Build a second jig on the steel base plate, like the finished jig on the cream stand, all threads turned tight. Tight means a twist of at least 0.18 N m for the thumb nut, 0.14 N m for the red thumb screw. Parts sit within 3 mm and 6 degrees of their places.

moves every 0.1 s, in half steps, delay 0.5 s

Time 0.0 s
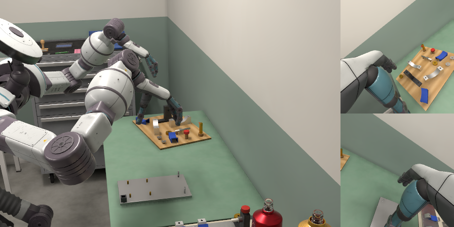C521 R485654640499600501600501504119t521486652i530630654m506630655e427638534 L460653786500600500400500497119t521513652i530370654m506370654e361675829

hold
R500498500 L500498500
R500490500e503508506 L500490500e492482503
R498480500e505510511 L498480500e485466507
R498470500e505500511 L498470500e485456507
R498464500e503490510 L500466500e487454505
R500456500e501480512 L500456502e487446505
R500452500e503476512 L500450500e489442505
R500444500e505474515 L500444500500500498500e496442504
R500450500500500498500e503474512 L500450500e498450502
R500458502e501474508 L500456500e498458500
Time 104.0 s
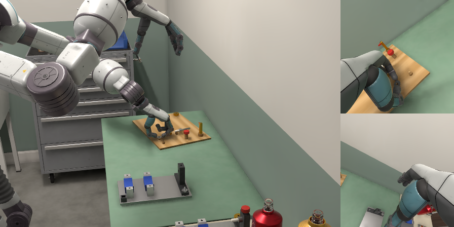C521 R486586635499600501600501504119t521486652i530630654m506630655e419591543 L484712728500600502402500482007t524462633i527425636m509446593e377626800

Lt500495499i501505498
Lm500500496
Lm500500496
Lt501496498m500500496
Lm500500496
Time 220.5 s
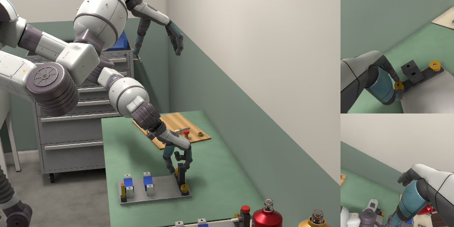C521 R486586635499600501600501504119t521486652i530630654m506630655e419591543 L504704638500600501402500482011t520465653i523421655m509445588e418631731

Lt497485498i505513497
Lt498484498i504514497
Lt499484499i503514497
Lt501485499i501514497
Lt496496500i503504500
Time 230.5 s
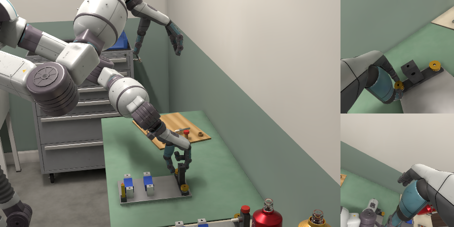C521 R486586635499600501600501504119t521486652i530630654m506630655e419591543 L504704638500600501402500482010t519464653i524422655m509445588e418631731

Lt501485499i501514497
Lt496497500i503504500
Lt495500500i503501500
Lt495502499i504499499
Lt499504499i501497499
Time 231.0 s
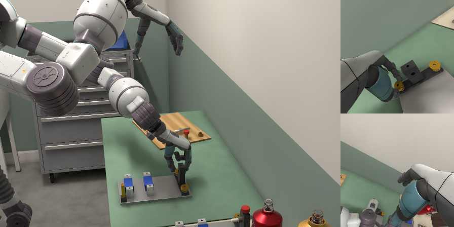C521 R486586635499600501600501504119t521486652i530630654m506630655e419591543 L504704638500600501402500482002t508458653i536426655m509445588e418631731

Lt506508500i495493500
Lt513510500i488490500
Lt516509500i484492500
Lt513503500i488497500
Lt507496499i494505499
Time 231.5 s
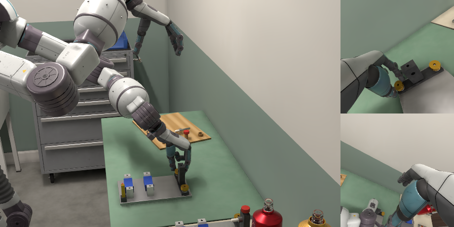C521 R486586635499600501600501504119t521486652i530630654m506630655e419591543 L504704638500600501402500481001t502458653i541427655m509445588e418631731

Lt503489498i499511498
Lt502487498i501513498
Lt499488498i502512498
Lt498488498i503512497
Lt497487497i504512496
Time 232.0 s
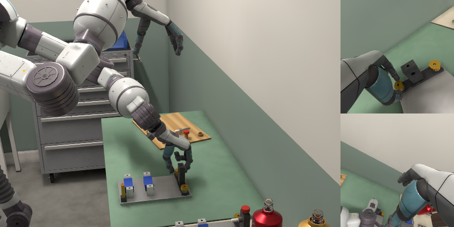C521 R486586635499600501600501504119t521486652i530630654m506630655e419591543 L504704638500600501402500482014t520466653i524419655m509445588e418631731

Lt496486497i505513496
Lt496485498i505513497
Lt497484498i505514497
Lt499484498i504514497
Lt500484498i502515496
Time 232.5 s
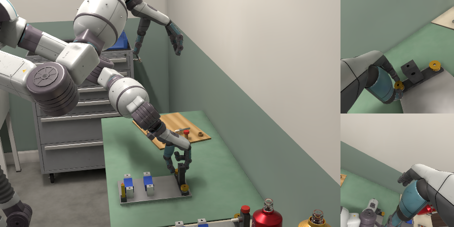C521 R486586635499600501600501504119t521486652i530630654m506630655e419591543 L504704638500600501402501482010t518464653i526422655m509445588e418631731

hold
Lt496499500i503502500
Lt495502500i504499500
Lt496503500i503498500
Lt502506500i498494500
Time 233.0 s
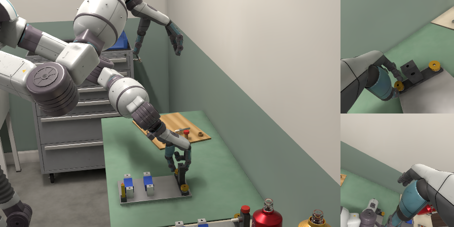C521 R486586635499600501600501504119t521486652i530630654m506630655e419591543 L504704638500600501402500482001t507457653i537427655m509445588e418631731

L500500500t510509500i490491500
Lt516509500i485491500
Lt515506500i486495500
Lt509499499i492502499
Lt505492498i498509498
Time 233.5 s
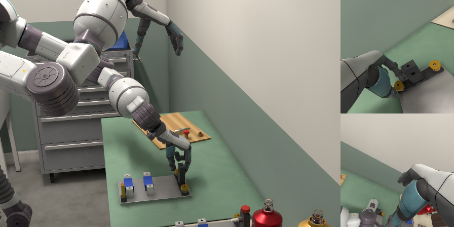C521 R486586635499600501600501504119t521486652i530630654m506630655e419591543 L504704639500600501402500481003t502459653i541426655m509445588e418631731

Lt502487498i500513498
Lt499487498i501512498
Li502512498
Lt498488497i504512497
Lt497487497i505512496
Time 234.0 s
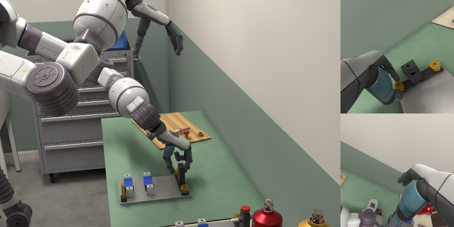C521 R486586635499600501600501504119t521486652i530630654m506630655e419591543 L504704638500600501402500482012t520465653i524420655m509445588e418631731

Lt497486497i506513496
Lt497485498i506513497
Lt498484498i504514497
Lt499484499i502514497
Lt501485498i500514496
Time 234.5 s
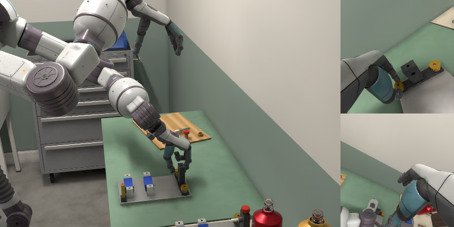C521 R486586635499600501600501504119t521486652i530630654m506630655e419591543 L504704638500600501402501481009t517464653i527422655m509445588e418631731

Lt496497500i503503500
Lt495500500i504500500
Lt495502500i504499500
Lt499505500i500496500
Lt507508500i493492500
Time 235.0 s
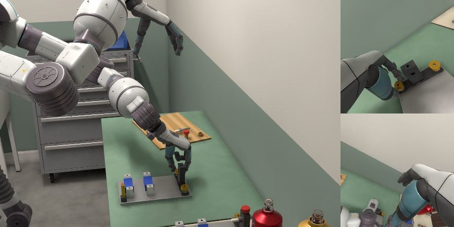C521 R486586635499600501600501504119t521486652i530630654m506630655e419591543 L504704638500600501402500482000t507457653i537427655m509445588e418631731

Lt515510500i487491500
Lt517508500i485493500
Lt512503499i490499499
Lt506495499i495506499
Lt502488498i499512498
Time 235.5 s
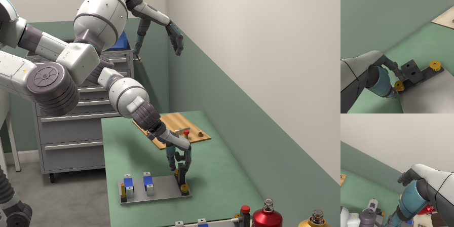C521 R486586635499600501600501504119t521486652i530630654m506630655e419591543 L504704639500600501402500482006t504460654i539424656m509445588e418631731

Lt502487498i501513498
Lt499488497i502512497
Lt498488497i503512497
Lt496487497i504512496
Lt496486498i505513497
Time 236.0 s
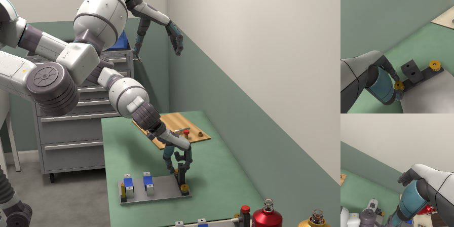C521 R486586635499600501600501504119t521486652i530630654m506630655e419591543 L504704638500600501402500482011t521465653i524421655m509445588e418631731

Lt496485498i506513497
Lt497484498i505514497
Lt499484498i504514496
Lt500484498i501515496
hold
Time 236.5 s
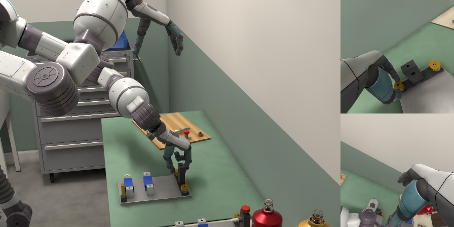C521 R486586635499600501600501504119t521486652i530630654m506630655e419591543 L504704638500600501402500482009t515463653i528423655m509445588e418631731

Lt496499500i503501500
Lt495502500i505499500
Lt497504500i503497500
Lt503507500i496493500
Lt512509500i489491500
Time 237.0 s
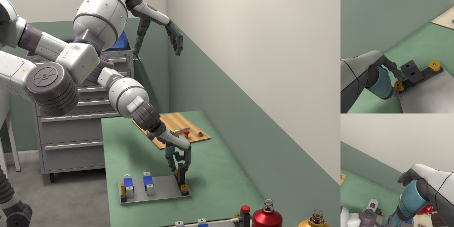C521 R486586635499600501600501504119t521486652i530630654m506630655e419591543 L504704638500600501402500482000t506456653i538428655m509445588e418631731

Lt516509500i484492500
Lt514505500i487496500
Lt508498499i493503499
Lt504490498i498510498
Lt502487497i501513497
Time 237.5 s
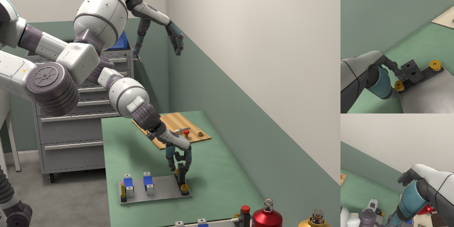C521 R486586635499600501600501504119t521486652i530630654m506630655e419591543 L504704639500600501402500482008t507462653i536422655m509445588e418631731

Lt499488498i502512498
Lt498488498
Lt497487497i504512497
L500502500t497486497i505512496
Lt497485497i506513496
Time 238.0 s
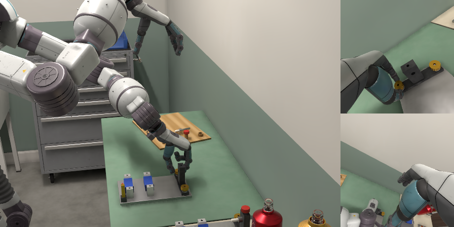C521 R486586635499600501600501504119t521486652i530630654m506630655e419591543 L504704638500600501402500482011t521465653i523421655m509445588e418631731

Lt497485498i505514497
Lt498484498i504514497
Lt500484499i502514497
Lt501485499i500514497
Lt496498500i503502500
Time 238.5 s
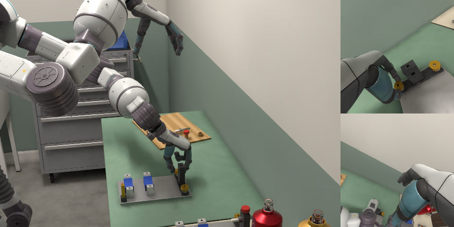C521 R486586635499600501600501504119t521486652i530630654m506630655e419591543 L504704638500600501402500482008t514462653i530423655m509445588e418631731

Lt495501500i504499500
Lt496503499i503498499
Lt501505500i499495500
Lt509509500i492492500
Lt515510500i486491500
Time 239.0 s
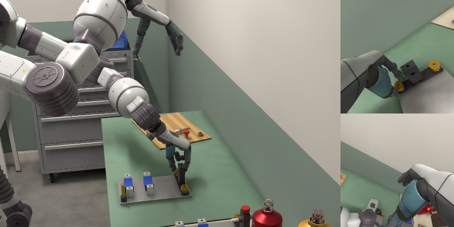C521 R486586635499600501600501504119t521486652i530630654m506630655e419591543 L504704638500600501402501482000t505456654i539429656m509445588e418631731

Lt516508500i485493500
Lt510501499i490500499
Lt505493499i496508499
Lt502487498i500513498
Lt500487498i502513498
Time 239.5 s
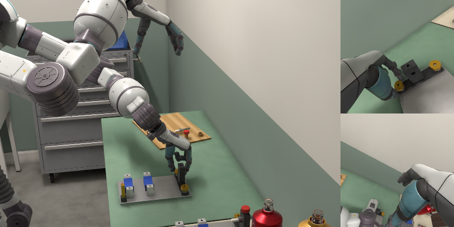C521 R486586635499600501600501504119t521486652i530630654m506630655e419591543 L504704639500600501402500482011t511464654i533420655m509445588e418631731

Lt499488497
Lt498488497i504512497
Lt497487497i504512496
Lt496486497i505513496
Lt496485498i505513497
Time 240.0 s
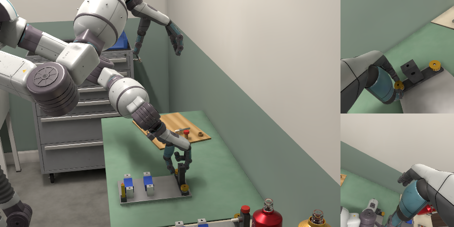C521 R486586635499600501600501504119t521486652i530630654m506630655e419591543 L504704638500600501402500482011t520464653i523422655m509445588e418631731

Lt498484498i505514497
Lt499484499i503514497
Lt501485498i501514496
Lt496496500i503504500
Lt496500500i504501500
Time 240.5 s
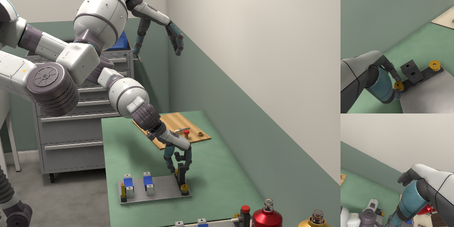C521 R486586635499600501600501504119t521486652i530630654m506630655e419591543 L504704638500600501402500482007t512462653i531424655m509445588e418631731

Lt495502500i504499500
Lt498504499i501497499
Lt505507500i495493500
Lt513510500i488491500
Lt516509500i484492500
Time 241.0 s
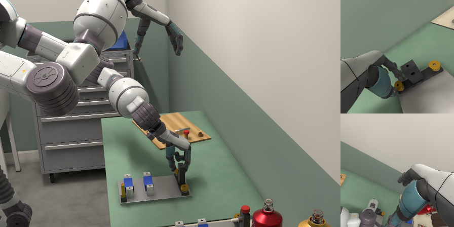C521 R486586635499600501600501504119t521486652i530630654m506630655e419591543 L504704638500600501402500481000t504457653i540428656m509445588e418631731

Lt513504499i488497499
Lt507496499i494505499
Lt504489498i499511498
Lt502486498i501513498
Lt499488498i502512498
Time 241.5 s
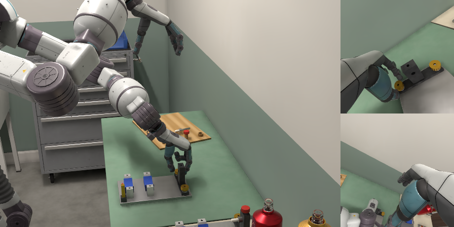C521 R486586635499600501600501504119t521486652i530630654m506630655e419591543 L504704638500600501402500482014t514466653i530419655m509445588e418631731

Lt498488498i503512497
Lt497487498i504512497
Lt497486497i505513496
Lt496485497i505513496
Lt497485498i505514497
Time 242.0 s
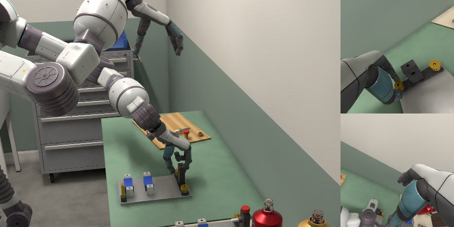C521 R486586635499600501600501504119t521486652i530630654m506630655e419591543 L504704638500600501402500482010t520464653i524422655m509445588e418631731

Lt498484498i503514497
Lt500484499i502515497
hold
Lt496498500i503502500
Lt495501499i504499499
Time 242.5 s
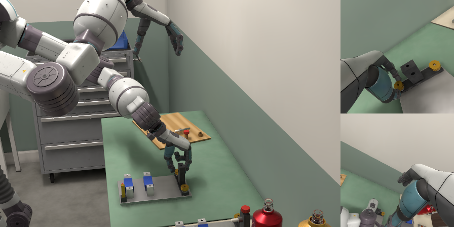C521 R486586635499600501600501504119t521486652i530630654m506630655e419591543 L504704638500600501402500482006t511461653i532424655m509445588e418631731

Lt496503499i503498499
Lt502507500i498494500
L500500500t510510500i491491500
Lt516510500i485491500
Lt515506500i486495500
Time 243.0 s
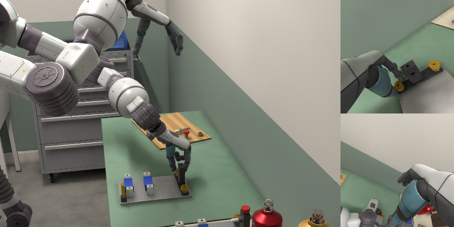C521 R486586635499600501600501504119t521486652i530630654m506630655e419591543 L504704638500600501402500481000t503456653i540428656m509445588e418631731

Lt510499500i492502500
Lt505491499i498509499
Lt502487498i500513498
Lt499487497i501512497
Lt498488497i502512497
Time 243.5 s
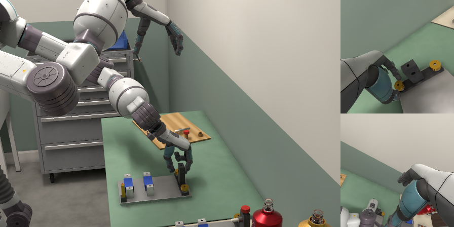C521 R486586635499600501600501504119t521486652i530630654m506630655e419591543 L504704638500600501402500482015t517467653i527417655m509445588e418631731

Lt498488498i504512497
Lt497487498i505512497
Lt496486498i505513497
Lt496485497i505514496
Lt497484497i504514496
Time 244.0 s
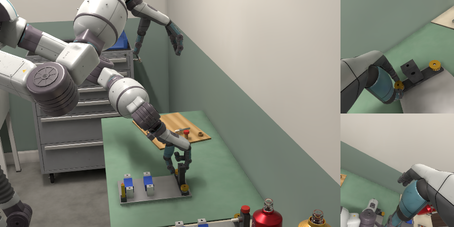C521 R486586635499600501600501504119t521486652i530630654m506630655e419591543 L504705638500600501402500482010t520464653i523422655m509445588e418631731

Lt499484498i503515496
Lt501485499i501514497
Lt496497500i503503500
Lt495500500i504500500
Lt495502500i504498500
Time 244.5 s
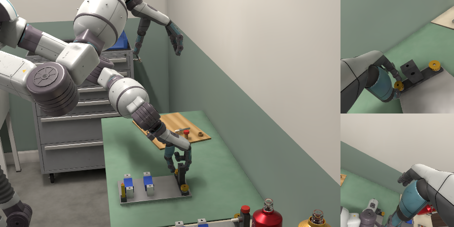C521 R486586635499600501600501504119t521486652i530630654m506630655e419591543 L504705638500600501402500482004t510460653i534425655m509445588e418631731

Lt499505500i500496500
Lt507508500i493492500
Lt515510500i487491500
Lt517508500i485493500
Lt512503499i489499499
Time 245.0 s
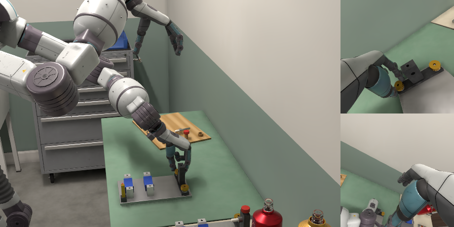C521 R486586635499600501600501504119t521486652i530630654m506630655e419591543 L504705638500600501402500481001t502457653i541427655m509445588e418631731

Lt506494498i495506498
Lt503488498i500512498
Lt502487498i501513498
Lt499488498i502512498
Lt498488497i503512497
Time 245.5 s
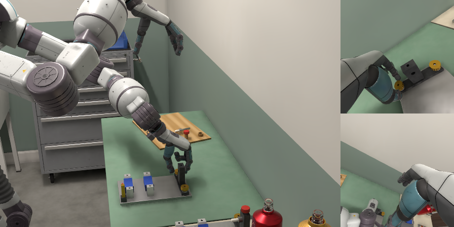C521 R486586635499600501600501504119t521486652i530630654m506630655e419591543 L504704638500600501402500482015t518467654i527417656m509445588e418631731

Lt496487497i504512497
Lt496486497i505513496
Lt496485498i505513497
Lt497484498i505514496
Lt499484499i504514497
